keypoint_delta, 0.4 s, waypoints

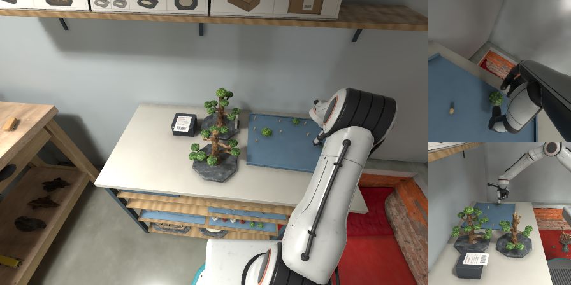R 574 753 621, 1 99 12, 99 0 -12, 30, tips 23 31 157, 23 102 158, 9 62 106, -14 57 94, -30 56 84. Base. Camera 786, 0 76 65, 100 0 0

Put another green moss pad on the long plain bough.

R504530501506500500497500502t500500500i500500501m500501500r500500500l500500500 B500500500
